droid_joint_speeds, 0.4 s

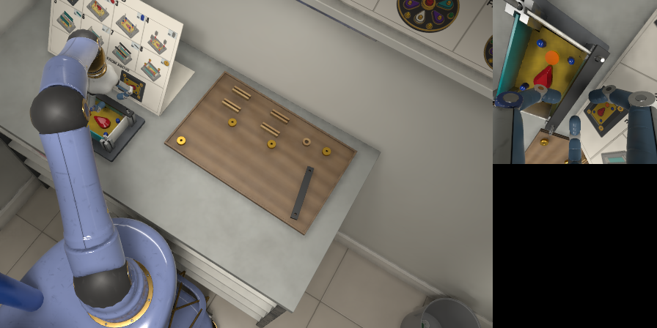R joints -46 43 -5 85 2 50 40, 470 361 926, 7 0 -100, 100 1 7, 45, tips 0 -30 133, 26 15 132, -26 15 133. Torso joints 563. Base. Camera 39 -266 2079, 38 15 -91, 53 -85 7

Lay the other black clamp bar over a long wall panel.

[0.08, -0.21, -0.04, 0.15, 0.01, 0.05, 0.00, 0.68, 0.000, 0.000, 0.000, 0.000, 0.000, 0.000, 0.000, 0.000, 0.000, 0.000, 0.000, 0.000, 0.000]
